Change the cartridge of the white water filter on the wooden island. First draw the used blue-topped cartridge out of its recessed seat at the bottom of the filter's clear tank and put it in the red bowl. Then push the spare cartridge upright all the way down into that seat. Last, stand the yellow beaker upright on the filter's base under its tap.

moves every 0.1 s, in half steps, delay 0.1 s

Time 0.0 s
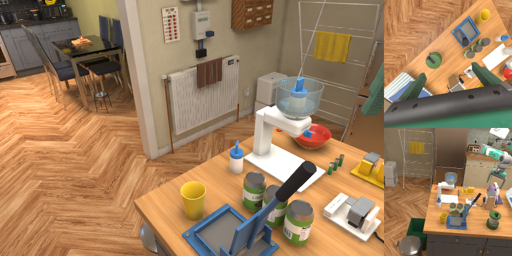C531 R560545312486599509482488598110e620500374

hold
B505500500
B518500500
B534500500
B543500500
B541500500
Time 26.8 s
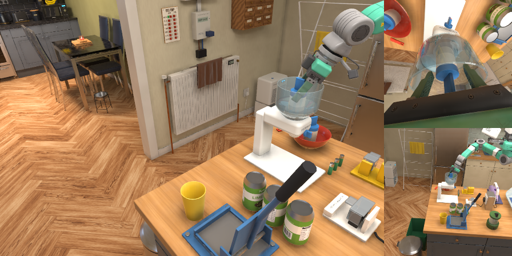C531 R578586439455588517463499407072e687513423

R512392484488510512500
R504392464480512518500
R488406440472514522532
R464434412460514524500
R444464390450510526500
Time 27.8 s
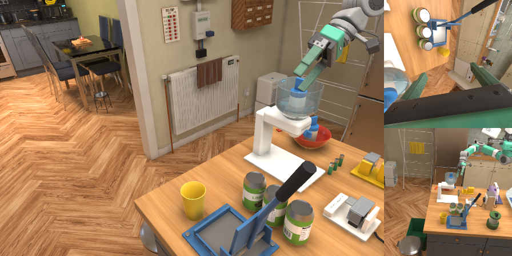C531 R563564401437571468459434437104e688520424

R452532402454488490500
R464522422468490490500
R476514446480494494500
R488506474492498496500
R496502490
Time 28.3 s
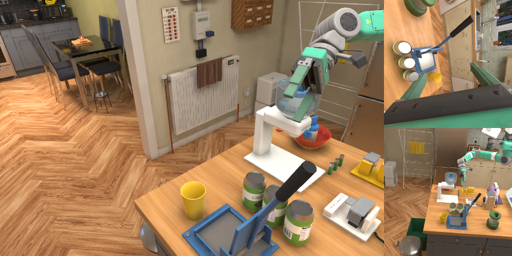C531 R554570381445561443458421456104e673536424

hold
hold
B501500500
B506500500
B513500500
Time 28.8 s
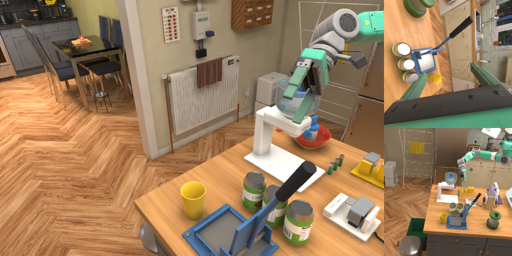C531 R553570380445561443457421456104e672536424

B520500500
B527500500
B534500500
B540500500
B545500500
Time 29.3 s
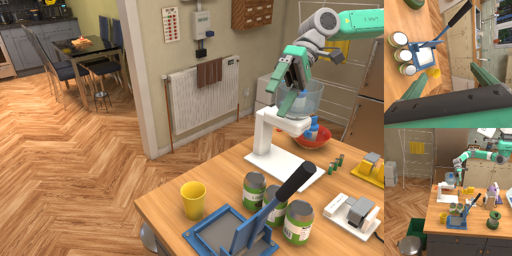C531 R545570391445561443457421456104e665536433

B550499500
B556499501
B560500501
B564500500
B567500500
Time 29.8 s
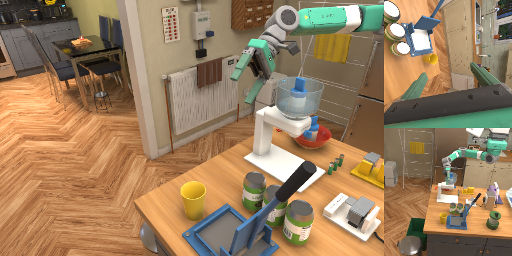C531 R528570413445561443458421456104e648536455

B570500500
B572500501
B575500500
B575499500
B576499500
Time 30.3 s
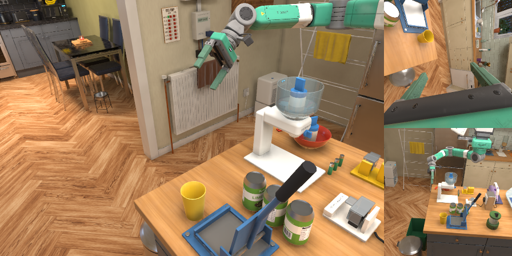C531 R504570443445561443458421456104e625536484

B575500501
B573500501
B572500500
B570500500
B567499500
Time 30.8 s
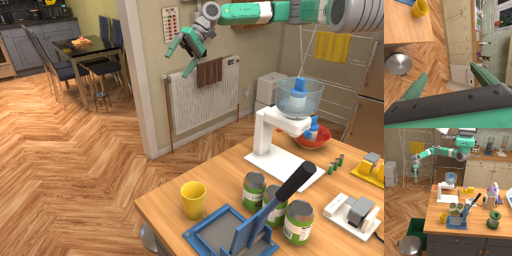C531 R480570474445561443458421456104e601536515

B563499500
B559500500
B554500501
B549500501
B544500500
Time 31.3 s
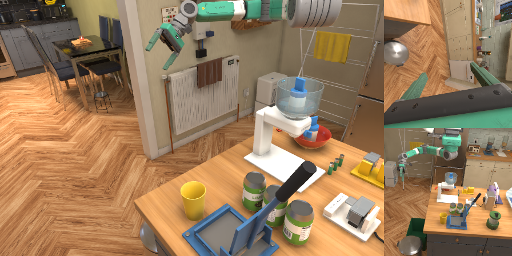C531 R461570498446561443458421456104e580536541

B539499500
B533499500
B526500500
B519500500
hold
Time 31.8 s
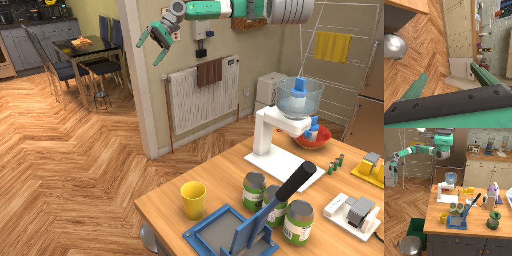C531 R450570512446561443458421456104e569536556

hold
hold
R506508482
R512520460
R520536432500502500500
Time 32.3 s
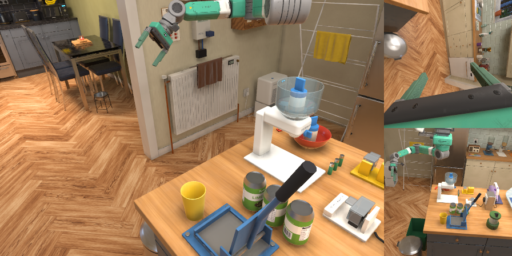C531 R450571511446561443458421456104e568536558

R528544412498504500500
R536550396492504496500
R538552390484504490500
R538554386476504484500
R538552384470502482500e474526494
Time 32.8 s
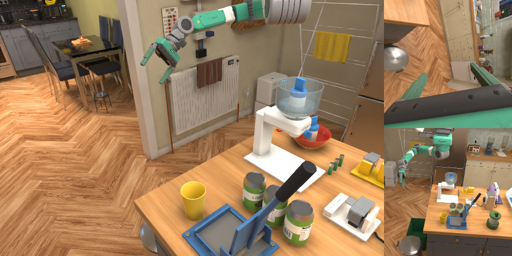C531 R458583487447559440452420463104e568537558

R536552384466498478500e466542490
R536554384464496472500e460558484
R536554382464492466500e458574478
R538552382464488462500e454582470
R538552384466484458500e448584462
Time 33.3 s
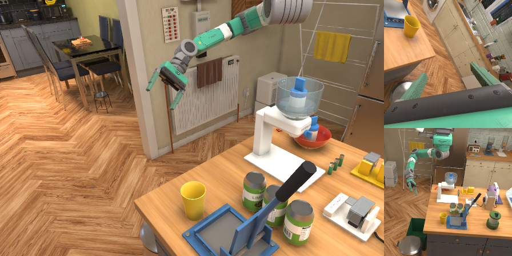C531 R468597457462550422434427485104e560549554

R540554384466480454500e440582454
R540552384470474450500e430576446
R540552388476472450500
R540552388482470448500
R542554390486470448500
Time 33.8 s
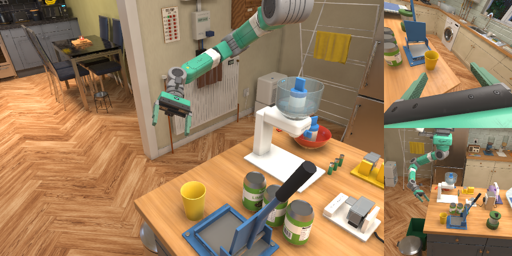C531 R479610428498537407411457484104e544569542

R540554390492470450500
R540554394496472454500
R532550406500476464500
R530546418502482472500
R520536440502488482500
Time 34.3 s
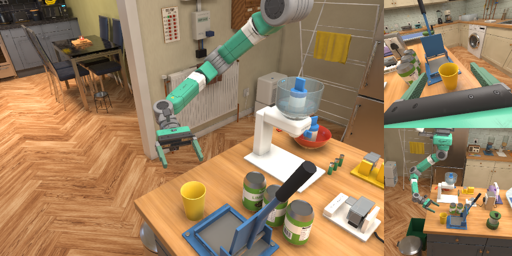C531 R489624402534526410407493463104e524581520

R514528458502494488500
R506516480
hold
hold
R500500500500500500500
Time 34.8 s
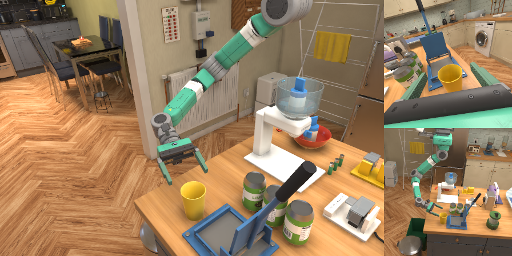C531 R492628395540524411409500459104e520584510

hold
hold
R504516490
R508534478
R514550466
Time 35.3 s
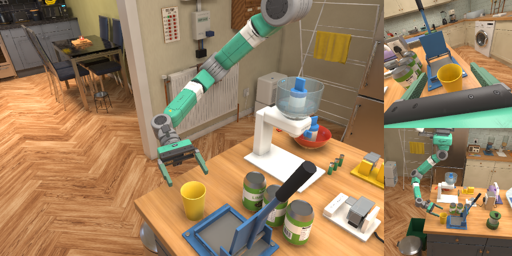C531 R492630393540524411409500459104e520585509

R514558462
R514552466
R510538474
R506520488
hold
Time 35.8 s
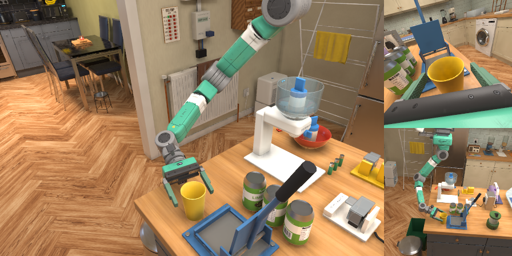C531 R496642386540524411409500459104e521591500

hold
R498500500502500500460
R500500500500500500460
R500500500500500500460
R500500500500500500460
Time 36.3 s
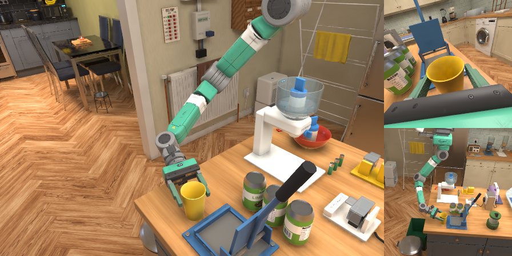C531 R496642385540524411409500459068e521591499

R498500500500500500490
R500500500500500500490
R500500500500500500490
hold
R500500500
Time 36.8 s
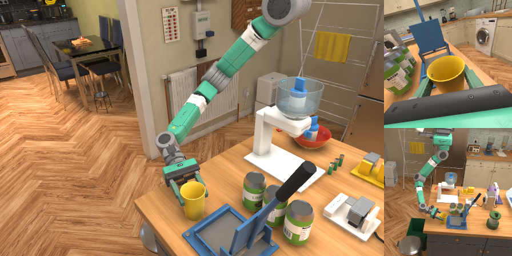C531 R496642385540524411409500459065e521591499

hold
hold
hold
hold
R506484510500494500500
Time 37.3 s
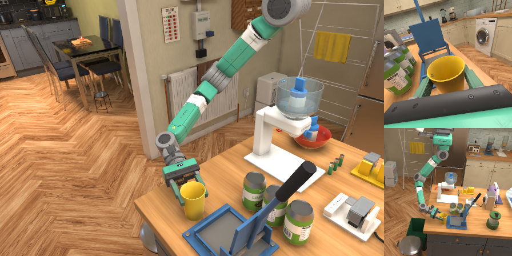C531 R496642385540524411409500459065e521591499

R516464522500488500500
R532444542500474500500
R548434560500462500500
R564434576500450500500e466446538
R580442584500442500500
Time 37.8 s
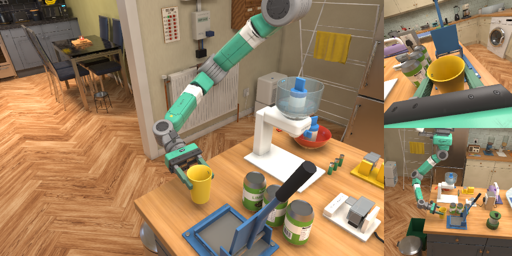C531 R503631395556525421418500442065e518585506

R588460582498438498500
R592480576500436498500
R596498570500436498500
R598512564500436500500
R600522558500436500500e472492466
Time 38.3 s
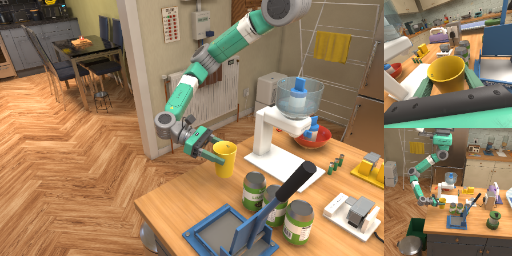C531 R525625415588525460458500409065e511576509

R600530554500436500500e472498456
R606534550500438500500e476506450
R608536542500442500500
R600532532500452500500
R588526524500462500500
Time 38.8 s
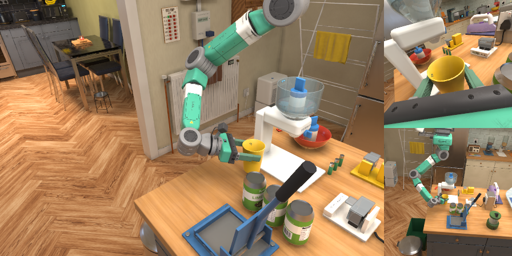C531 R551633428597525508509500400065e506577500

R568518518500474500500
R546510512500484500500
R524506506500492500500
R508502502
hold
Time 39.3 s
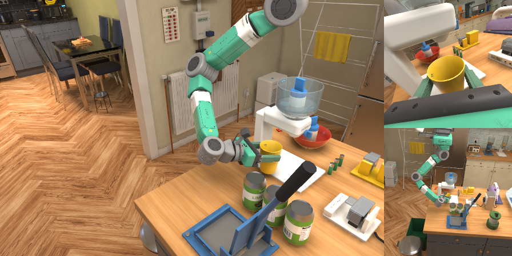C531 R564636431594525525526500403065e506580493

hold
hold
R516500504
R532500508
R552502512
